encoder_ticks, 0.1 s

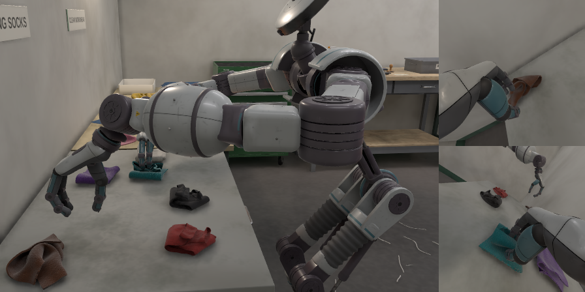R joints 94 61 -76 100 125 -53 -68, 673 -199 842, 2 29 -96, 7 95 29, 32, tips 21 32 153, 30 84 155, 6 85 155. L joints 123 68 -94 101 67 -59 41, 798 406 962, -1 0 -100, -100 -1 1, 45, tips 21 -25 153, 30 -90 155, 5 -90 154. Torso joints 392. Base. Camera 586 1332 1394, -12 -95 -30, -99 12 1
3115,2747,1187,3185,3473,1447,1270,32,21,32,153,30,84,155,6,85,155,3446,2817,979,3200,2815,1380,2513,45,21,-25,153,30,-90,155,5,-90,154,392,0,0,2048

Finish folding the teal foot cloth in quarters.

3119,2756,1187,3182,3458,1427,1271,32,21,32,153,30,84,155,6,85,155,3446,2817,979,3200,2815,1380,2513,45,21,-25,153,30,-91,155,5,-90,154,392,0,0,2048
